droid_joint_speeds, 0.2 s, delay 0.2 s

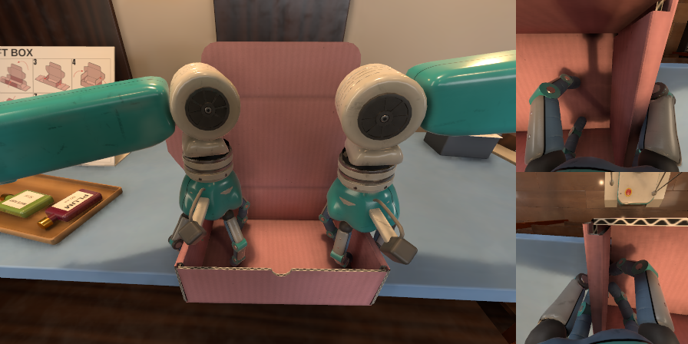R joints 63 34 -79 102 65 -88 35, 390 -134 859, 2 -14 -99, 70 71 -9, 11, tips 0 -4 125, 20 0 117, 0 20 117, -5 0 127. L joints 50 21 -59 93 52 -99 25, 403 76 856, 0 4 -100, -71 70 2, 77, tips 0 46 123, 47 0 122, 0 -44 123, -47 0 123. Torso joints 510. Base. Head 2 31. Camera 162 3 1127, 85 2 -52, 3 -100 0

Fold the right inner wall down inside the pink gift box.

[-0.02, 0.05, 0.06, 0.06, 0.04, 0.05, -0.01, 1.00, 0.000, 0.000, 0.000, 0.000, 0.000, 0.000, 0.000, 0.000, 0.000, 0.000, 0.000, 0.000, 0.04, 0.02, 0.05, 0.10, 0.05, -0.10, 0.05, 0.35, 0.000, 0.006, -0.005, 0.000, 0.000, 0.000, 0.000, -0.007, -0.004, 0.000, 0.000, 0.000, 0.001, 0.000, 0.000, 0.00, 0.00, 0.00]
